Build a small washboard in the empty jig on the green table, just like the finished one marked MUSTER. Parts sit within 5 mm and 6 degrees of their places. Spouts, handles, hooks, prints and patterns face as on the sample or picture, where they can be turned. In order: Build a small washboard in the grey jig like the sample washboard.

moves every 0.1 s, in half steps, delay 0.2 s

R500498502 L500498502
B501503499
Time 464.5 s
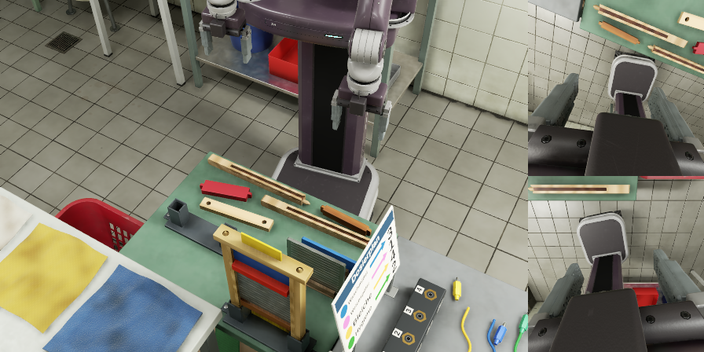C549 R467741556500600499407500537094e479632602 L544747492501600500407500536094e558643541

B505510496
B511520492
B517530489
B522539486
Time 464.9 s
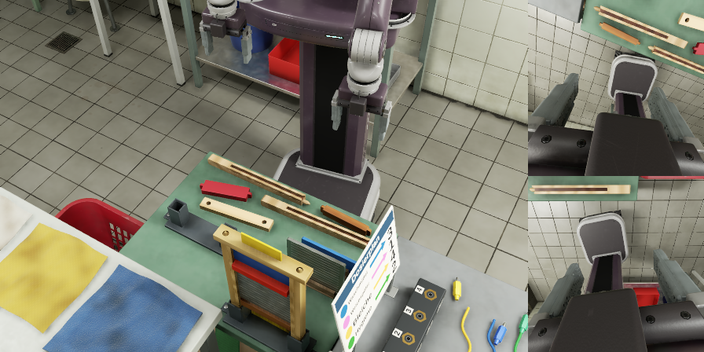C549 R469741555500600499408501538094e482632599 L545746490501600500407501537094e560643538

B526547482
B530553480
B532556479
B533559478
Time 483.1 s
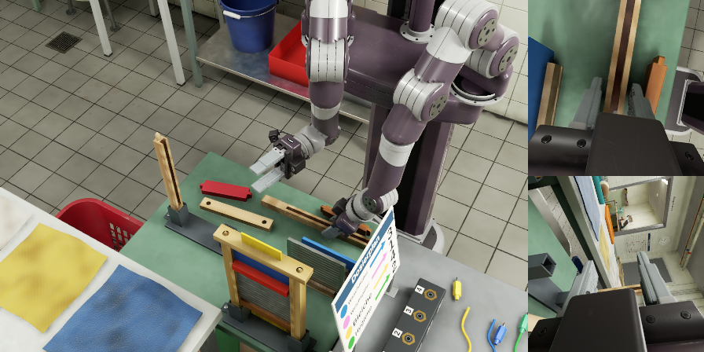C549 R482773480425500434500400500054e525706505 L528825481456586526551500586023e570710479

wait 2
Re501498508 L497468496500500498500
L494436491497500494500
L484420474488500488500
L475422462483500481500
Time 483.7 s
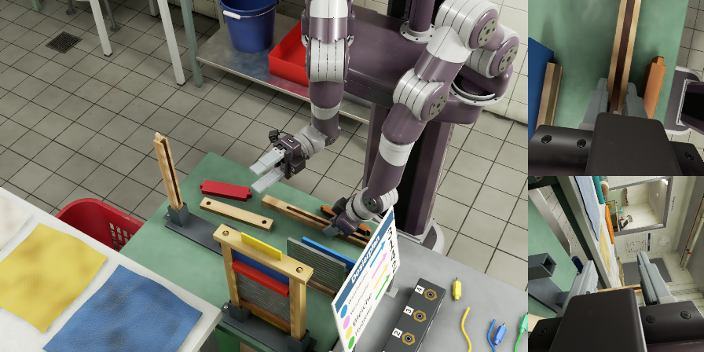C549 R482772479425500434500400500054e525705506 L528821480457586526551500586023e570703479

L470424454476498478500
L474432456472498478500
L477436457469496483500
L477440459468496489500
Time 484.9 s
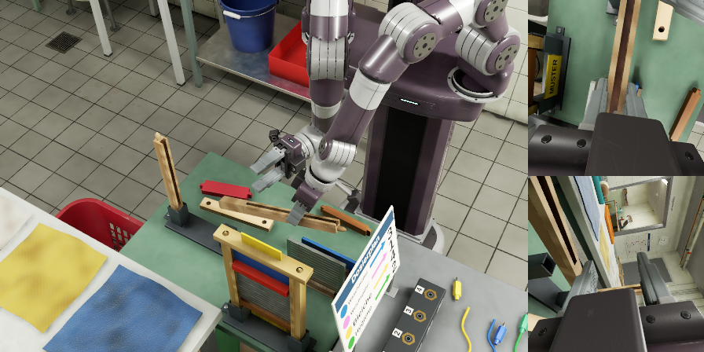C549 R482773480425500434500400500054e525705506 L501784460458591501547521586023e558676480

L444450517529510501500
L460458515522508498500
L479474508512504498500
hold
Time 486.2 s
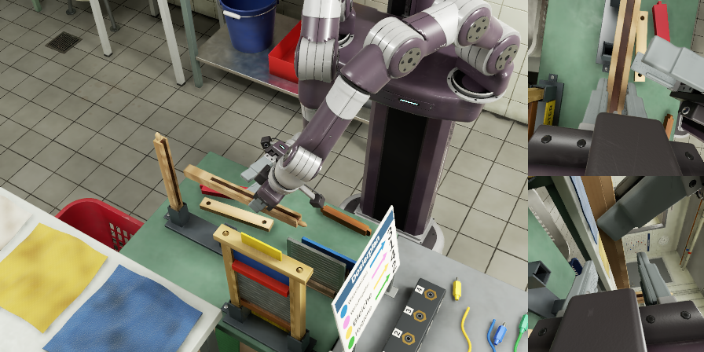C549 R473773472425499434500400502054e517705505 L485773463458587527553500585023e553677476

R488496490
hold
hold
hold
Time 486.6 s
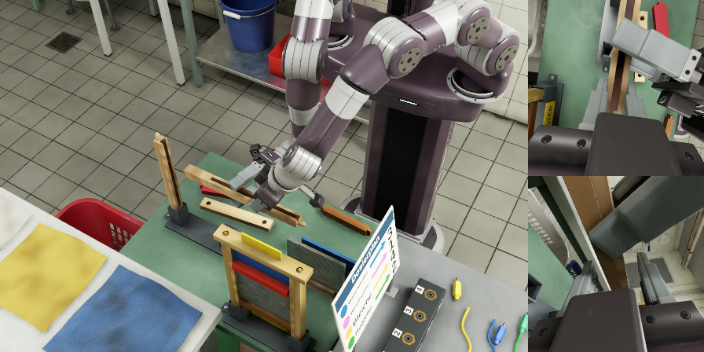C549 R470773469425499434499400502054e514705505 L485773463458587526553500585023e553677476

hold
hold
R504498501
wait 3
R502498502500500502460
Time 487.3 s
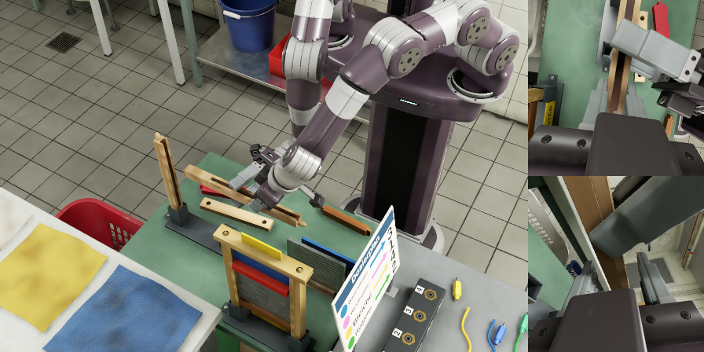C549 R470773469425499434499400502054e514704505 L485773463458587527553500585023e553677476

R502498502500500502460
R502498500500500500460
R502498500500500500473
hold
hold
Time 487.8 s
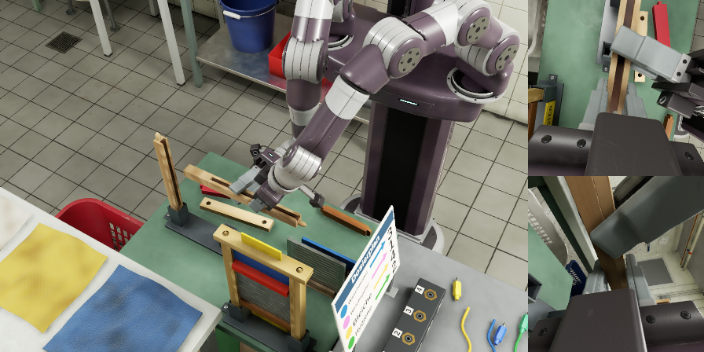C549 R470773469425499434500400502027e514705505 L485773463458587526553500585023e553677476

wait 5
R505498503
R507498505
R507498505
hold
hold
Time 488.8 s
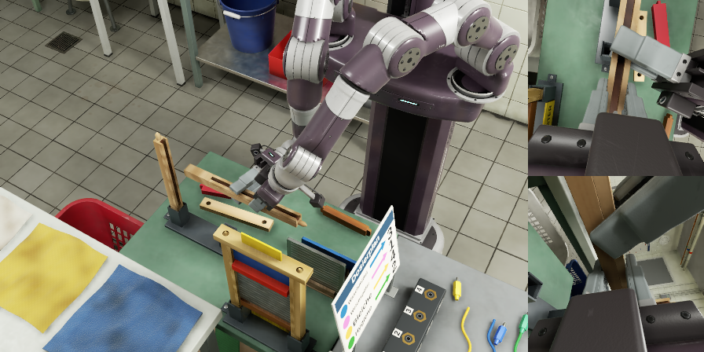C549 R471773469424499435500400501027e515705505 L485773463458587527554500584023e553677476

R505496503498500500510
R505496503498500500505
hold
hold
hold
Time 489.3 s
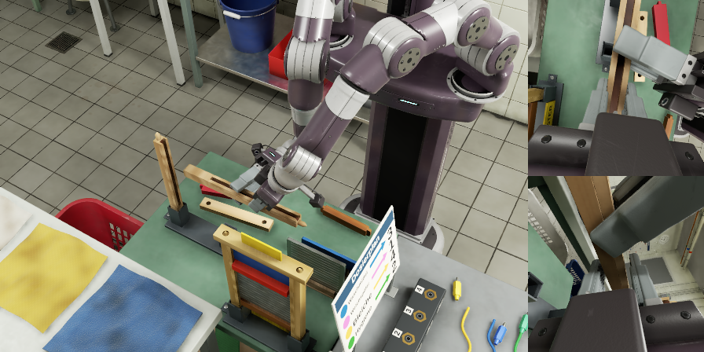C549 R471772469424499435500400502032e515705505 L485773463458587527553500585023e553677476

hold
R502498502500500500468
hold
hold
hold
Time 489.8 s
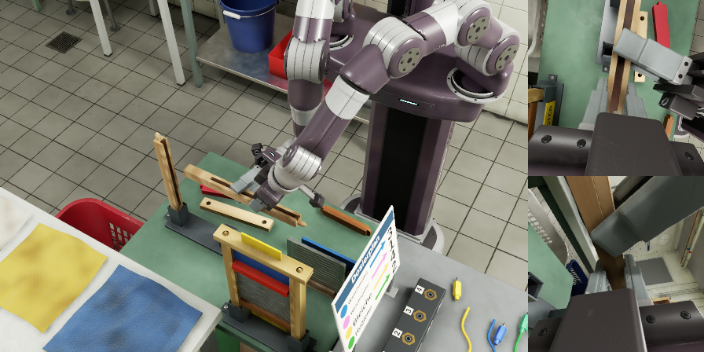C549 R471773469424499435500400502023e515705505 L485773463458587527554500584023e553677476

hold
hold
L502498502500500500524
hold
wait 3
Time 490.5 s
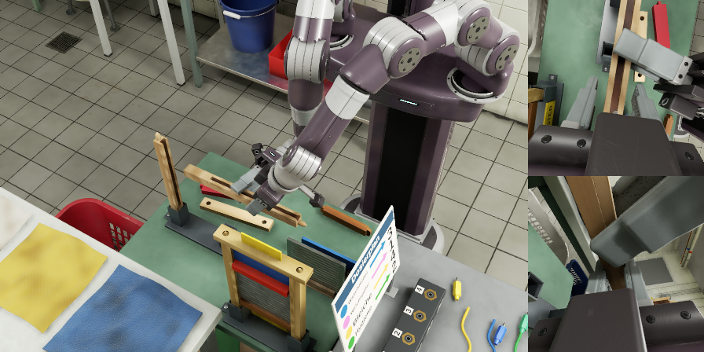C549 R471773469424499435500400502023e515705505 L485773463458587527554500584047e553677476

hold
hold
hold
L502498500
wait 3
L519468493
L535438480500498500500
L551422467502490500500
L566422459504482497500
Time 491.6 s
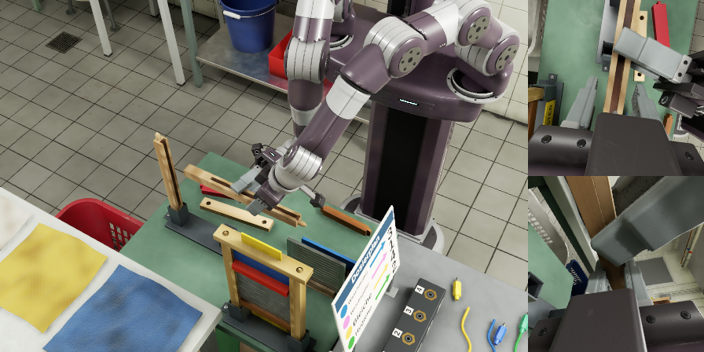C549 R471773469424499435500400502023e515705505 L487769461458587526553500585047e556671475

L577432451503476495500
R502498500500500498500 L584444446503472493500
R499496496492498487500 L590452443503468493500
R499492492484496474500 L594456442503464493500
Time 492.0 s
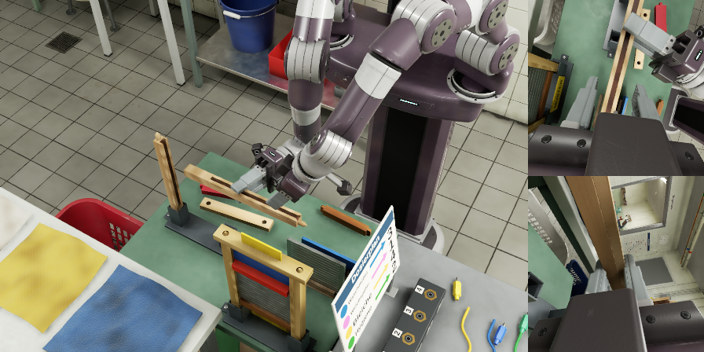C549 R471773469424499434499400502023e515705505 L503753451456587521538497592047e568658475

R494488491478496465500 L596460444503462493500
R493486493475498460500 L598462445503462495500
R489484496473500458500 L599464447503462495500
R488484500472500456500 L601464447501462496500
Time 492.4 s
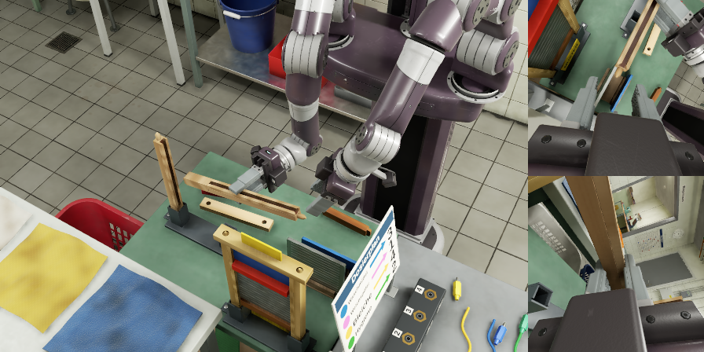C549 R470771467427506432479403514023e513698506 L521746440454588512515494599047e582649475

R488484502472498456500 L601464449499462496500
R488484504475498458500 L601466451499462496500
R488482504475500458500 L587472459501466496500
R490482504473502458500 L566478469499474496500
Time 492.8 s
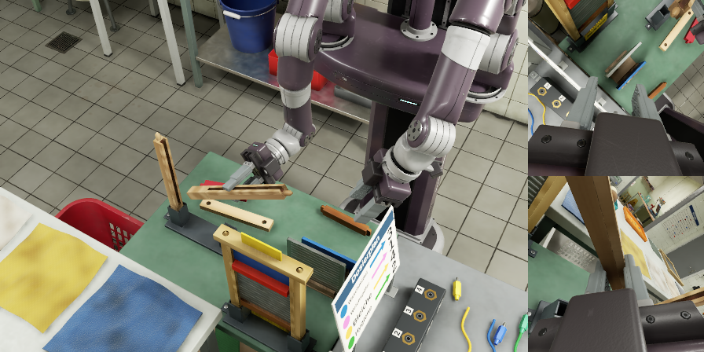C549 R467768467431516429447422533023e508690510 L544738428454589499485493599047e594643477

R491484506473502458500 L538486484500486498500
R491486508473500458500
R491488508472500456500
R493490507475500458500
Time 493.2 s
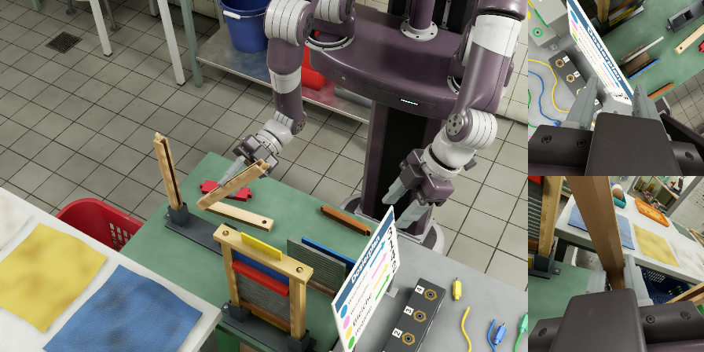C549 R465765468436522426429447545023e504683515 L553735424455589494473493596047e598641479

R495498507475500458500
R495508507475502458500 L502498502
R497520507480502463500
R499524506487500472500
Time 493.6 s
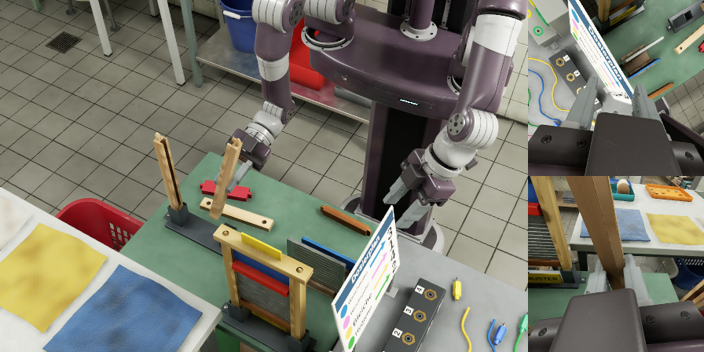C549 R464765469444527421417481552023e498681519 L553735424456589494473493596047e598641479

R501514504493500485500
hold
hold
R494500501496500503500
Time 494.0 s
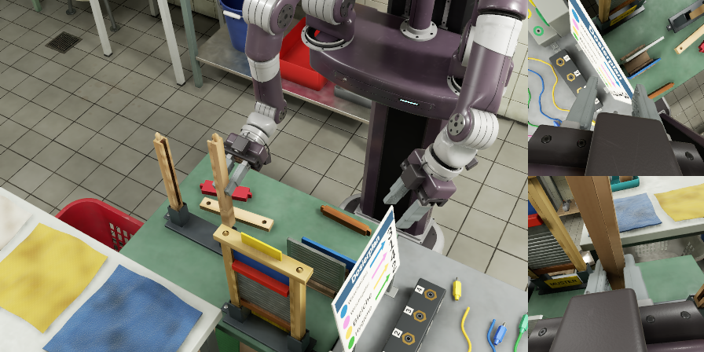C549 R463769470449530419416501554023e496683520 L553735424456589494473493596047e598641479

R490506500495500505500
R492520499
R498530502
R501540504
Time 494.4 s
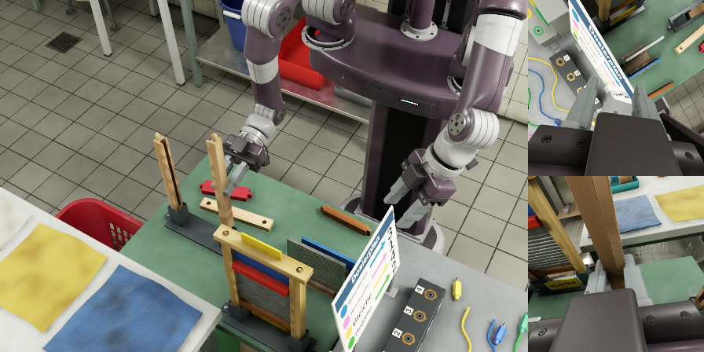C549 R462771469448527419416500554023e494687519 L553735424456589494473493596047e598641479

R503546504
R500558502
R500560502
R500550502
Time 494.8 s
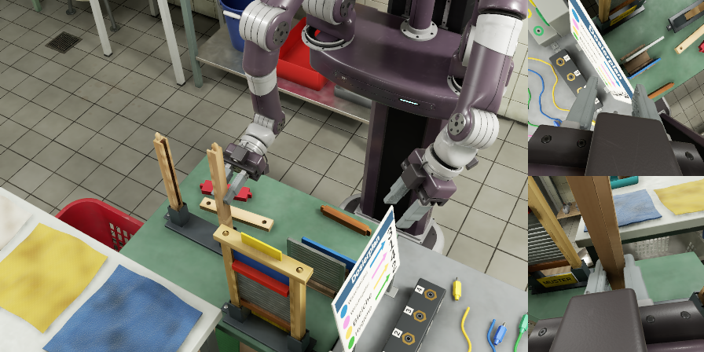C549 R462781469448527419416500554023e493697518 L553735424456589494473493596047e598641479

R503532504
R503514504
hold
hold
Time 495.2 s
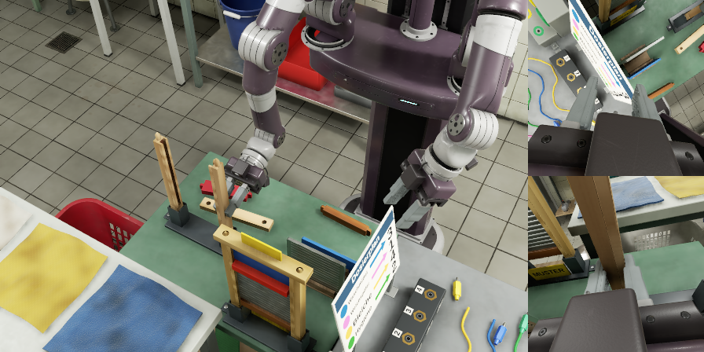C549 R461789469448526419416500554023e492705517 L553735424456589494473493596047e598641479

hold
R500504502502500498521
hold
hold
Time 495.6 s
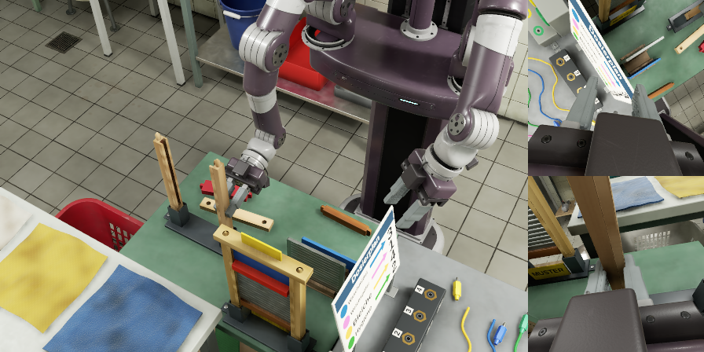C549 R462789469448526419416500554023e492705517 L553735424456589494473493596047e598641479

hold
R502496502
hold
hold
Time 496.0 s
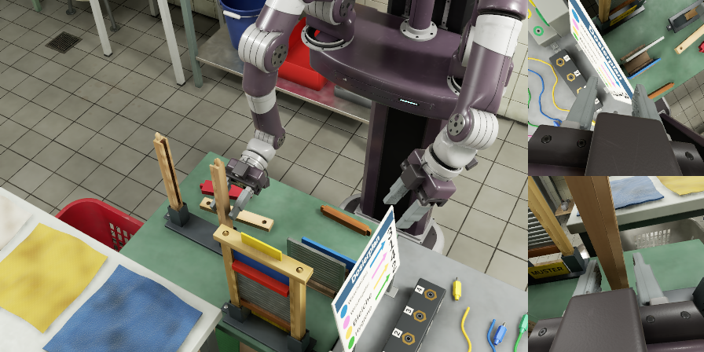C549 R461789469448527419416500554044e492705517 L553735424456589494473493596047e598641479

hold
hold
hold
R500498502
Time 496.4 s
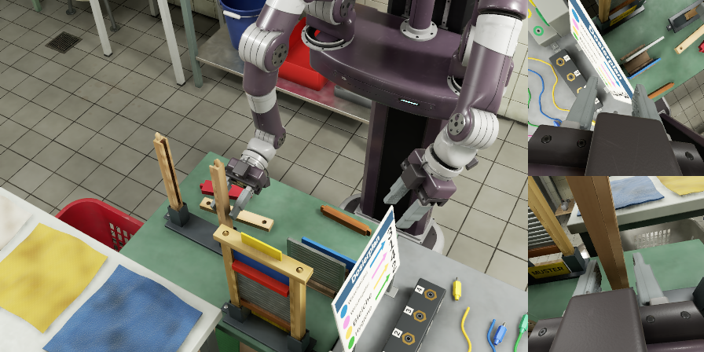C549 R462789469448527419416500554044e492705517 L553735424456589494473493596047e598641479

R498498500
hold
hold
hold
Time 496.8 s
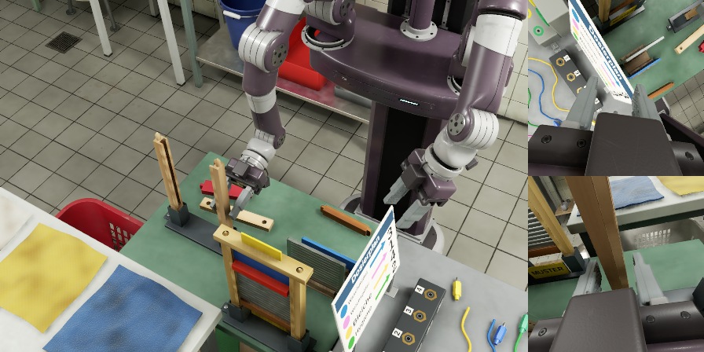C549 R461789469448527419416500554044e492705517 L553735424456589494473493596047e598641479

hold
hold
hold
hold
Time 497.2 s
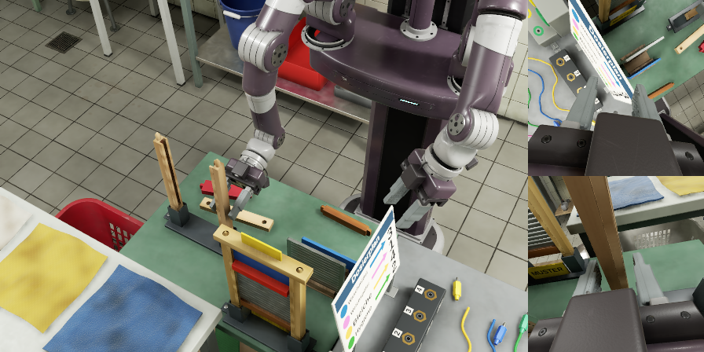C549 R461789469448527419416500554044e492705517 L553735424456589494473493596047e598641479

R519488529500500502510 L489514520497506492500
R538480557501498506500 L474528541491514485500
R544476570505488517500 L465538560489520480500
R542476568508478533500 L463544569488524478500
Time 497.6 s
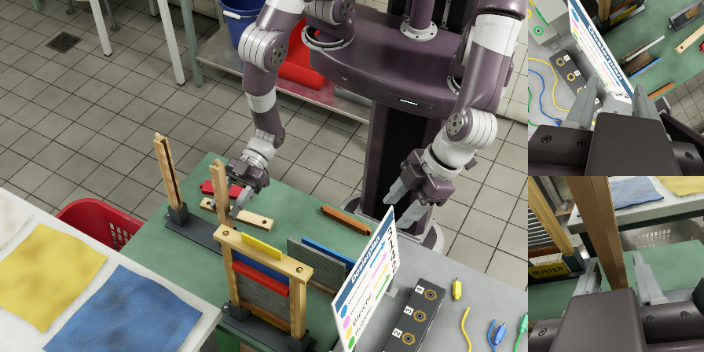C549 R464788473448527419416499554054e492703519 L551737426459591494475495597047e596641480

R529476554509474543500 L465550573488528478500
R516476536508474547500 L472554574487528480500
R508478525508474549500 L482562572489528480500
R508480523506474550500 L493568568491528481500
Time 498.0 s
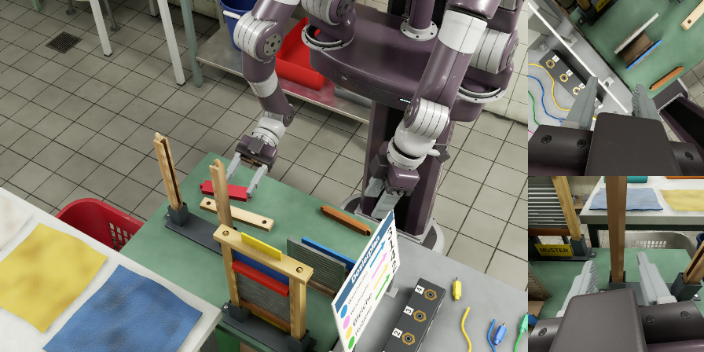C549 R471783485455521413412475540054e487704530 L544747440473596492494507600047e587642484

R508480521506474550500 L504578562493528485500
R510480523506476550500 L509584557494526487500
R512480522504478550500 L513590553498524488500
R514482522504478550500e475506545 L510590551500524490500
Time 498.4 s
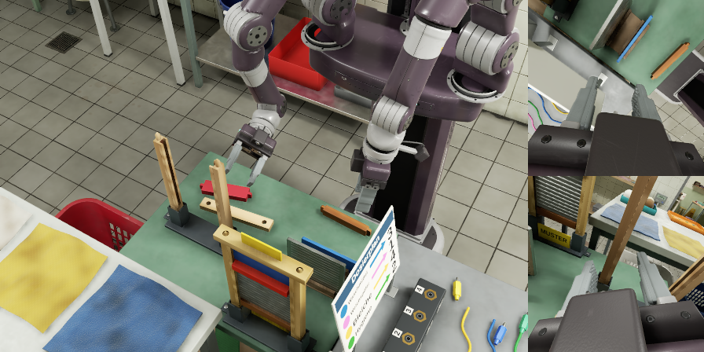C549 R472779490466511407421442522054e482705541 L542763454484598490515513598047e577649484

R516482524505478552500 L510592551503524493500
R516482526503478552500 L511592553505524495500
R519482527501478553500 L513590553508524497500
R521484529501480553500 L513590555510526498500
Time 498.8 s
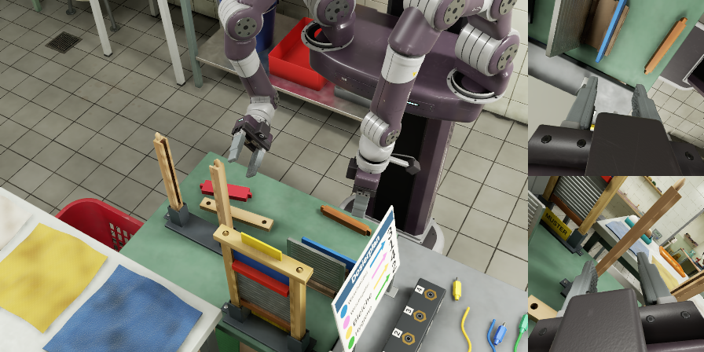C549 R474776495478505403446416508054e479705551 L543783464489599493533510594047e566662482

R523484531501480553500 L513588557510526498500
R523486529502480550500 L513584555510524498500
R518490523501484542500 L509570545510520500500
R513492518499488533500e487496522 L508552533508514501500e499550508
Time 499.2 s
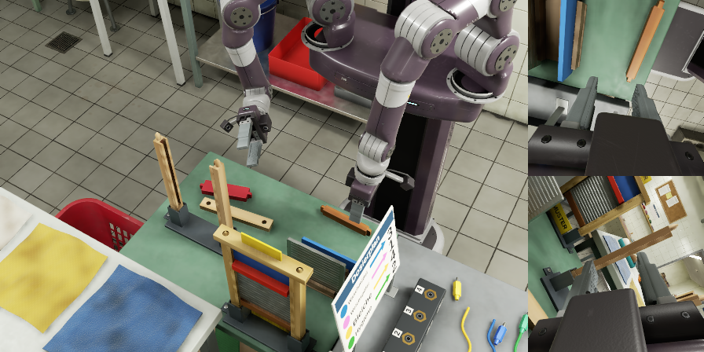C549 R479773501492500400481402502054e479704560 L546803476492600501550503586047e569682487

R510494511501492518500 L505526519504508501500
L501508506
hold
L502498500
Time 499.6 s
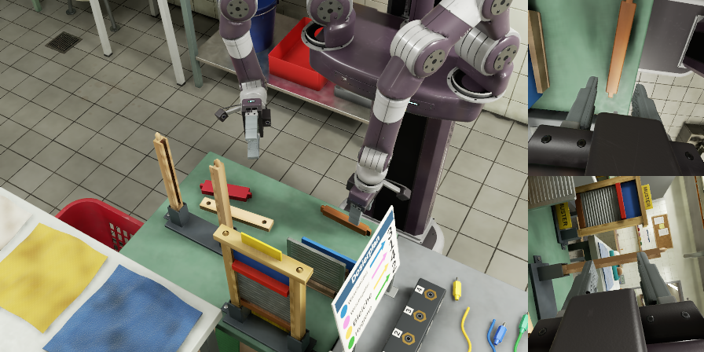C549 R481772505499500400500400500054e477703563 L547813482492600506558500581047e569689489

hold
hold
hold
hold
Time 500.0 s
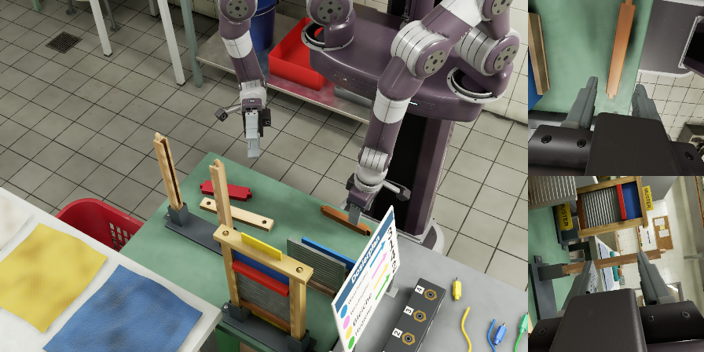C549 R481772505500500400500400500054e477703563 L547813482492599506558500581047e569689489

hold
L498522498500500502500
L496544499
L498552500
L500550502e489546494
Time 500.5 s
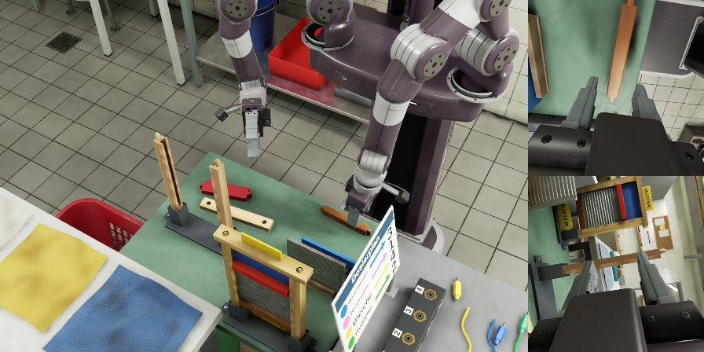C549 R481772505499500400500400500054e477703563 L546817482491599506558500581047e569694488

L502540500
L504528499
L502514500
hold
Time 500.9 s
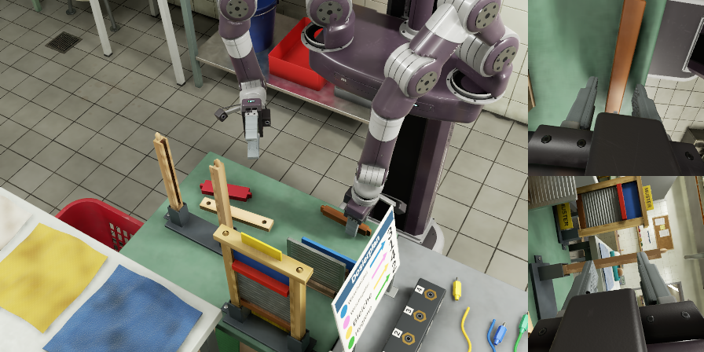C549 R481772505499500400500400500054e478703563 L546826482491599507558500581047e567702488

hold
hold
L502498500500498500460
L502498500500498500460
L502498500500500500468
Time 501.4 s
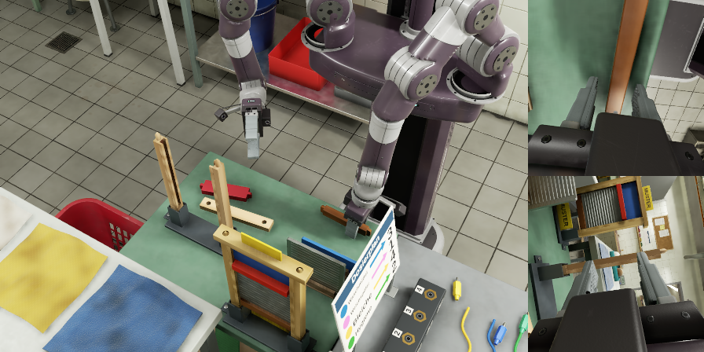C549 R481772505500500400500400500054e478703563 L546827482491599506558500582032e567703488

hold
hold
hold
L496466501
L484434501502496500500
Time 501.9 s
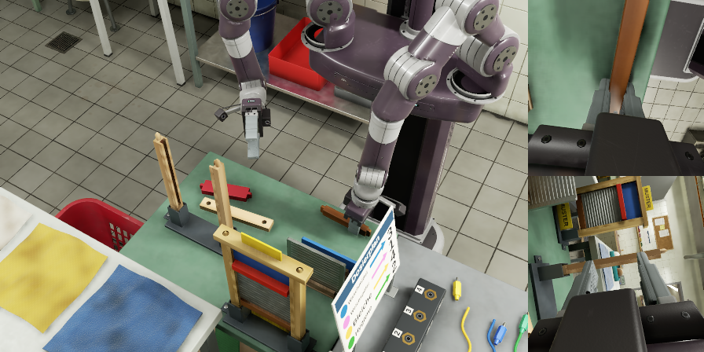C549 R481772505500500400500400500054e478703563 L546827482491599506558500582019e567703488

L458420501502492500500
L436422505504488497500
L420422507506484497500
L416426510506482499500
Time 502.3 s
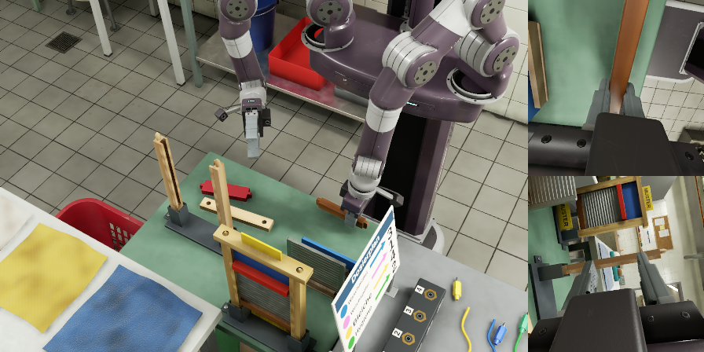C549 R481772505500500400500400500054e478703563 L539814482491599507554499584019e560688487

L417426512504482499500
R504498501 L417424514502482500500
L417424516500480502500
L420424517498480502500
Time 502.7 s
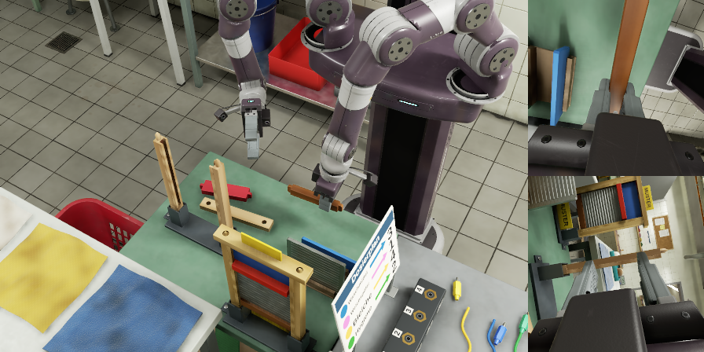C549 R481772505499500400500400500054e478703563 L522798484492599508543496590019e550675490

L422422517498478502500
L424424517498478500500
L436436517496482501500
L456452513496488501500
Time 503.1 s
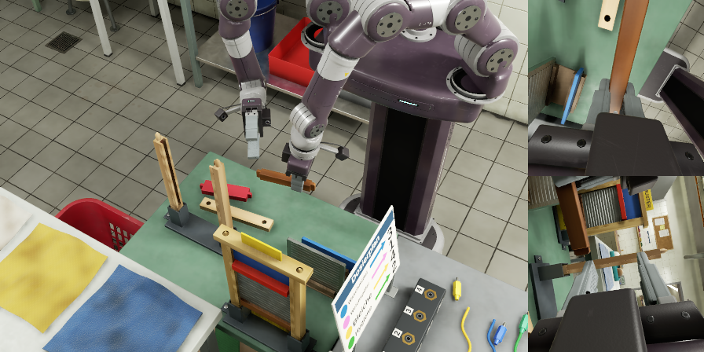C549 R481772505499500400500400500054e478703563 L502780487490599505527498596019e548667496

L477472508498492502500
hold
hold
L502498500
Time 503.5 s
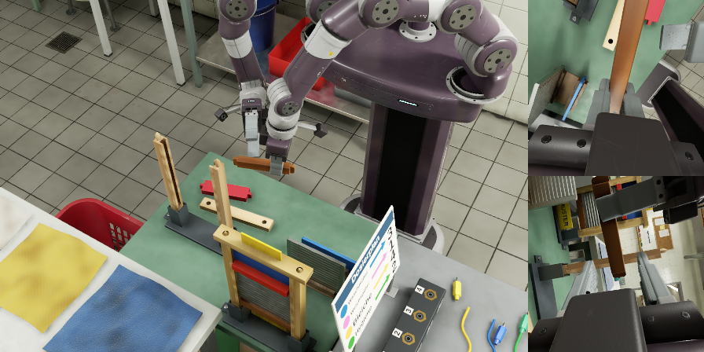C549 R481772505500500400500400500054e478703563 L496774489490599502521500598019e548665498

R502498498
R502498477498502502500
R503498457
R504500449498502502500
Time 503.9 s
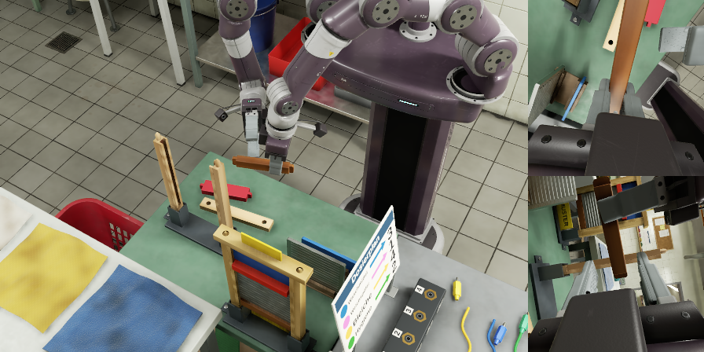C549 R481772504499500400500400500054e478704561 L496774489490599502521500598019e548665498

R502498451
R501498459
R501498471
R502498486
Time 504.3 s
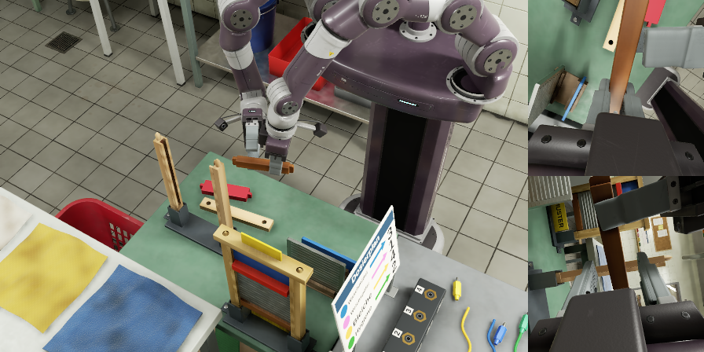C549 R481772493498499400501400501054e479704550 L496774489490599502521500598019e548665498

hold
hold
hold
R504498499500500500460
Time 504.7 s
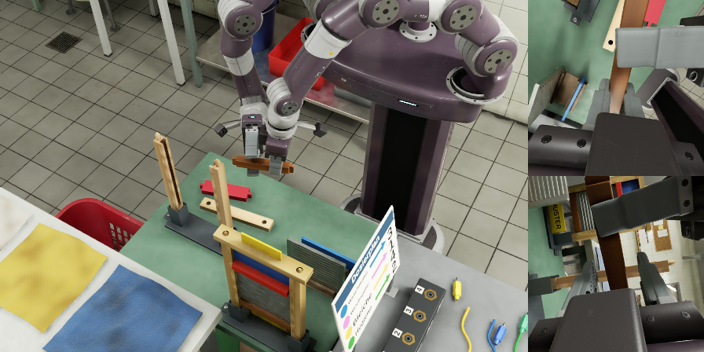C549 R480772491498499400501400501054e479704548 L496774489490599502521500598019e548665498

R504498499500500500460
R502498502500500500460
R502498502500500500490
R502498502500500502490
R502498502500500502490 L504498499
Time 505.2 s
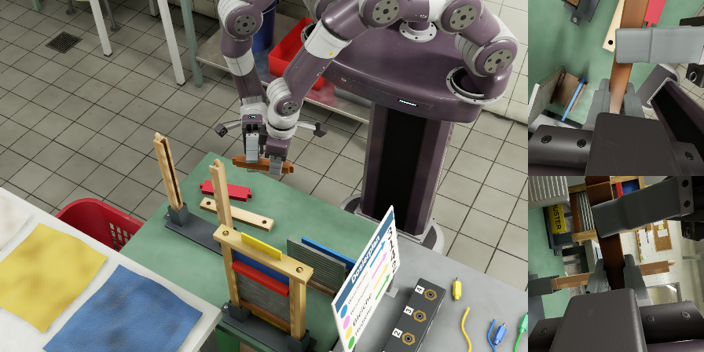C549 R481772490498499400501400501023e479704548 L496774489490599502521500598019e548665498

R502498502500500500500
hold
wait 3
L504498499500500500525
hold
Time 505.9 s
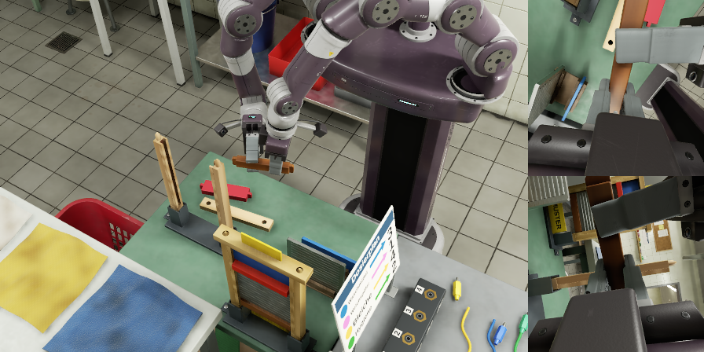C549 R481772490498499400501400501023e479704548 L496774489490599502521500598019e548665498

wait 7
L504498501
hold
hold
hold
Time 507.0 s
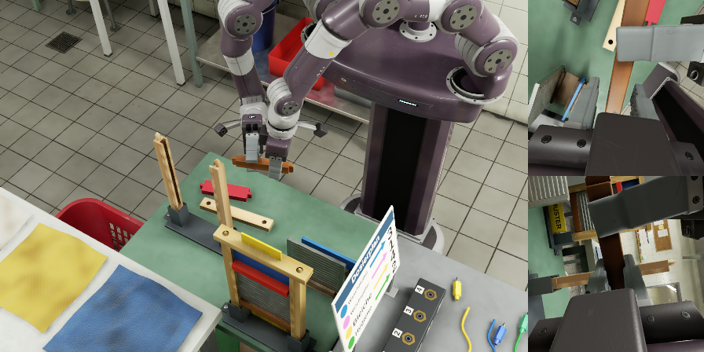C549 R481772491498499400501400501023e479704548 L496774489490599502521500598044e548665498

R473502509501502504500 L504464497
R442506518503504506500 L509430490500498502500
R419502524503508506500 L525420467503494504500
R407496526505510505500 L543428442505488505500
R404480522505512505500 L558440421505484507500
